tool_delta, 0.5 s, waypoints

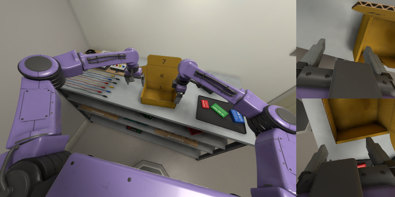R 179 502 407, 1 100 7, 19 -7 98, 94. L -84 497 506, 2 100 10, 98 0 -18, 94. Base. Head 13 53. Camera 1476, 0 80 60, 100 0 0

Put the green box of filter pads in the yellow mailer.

R443522492501502518483 L501488492496505521476 B500500500 E499499
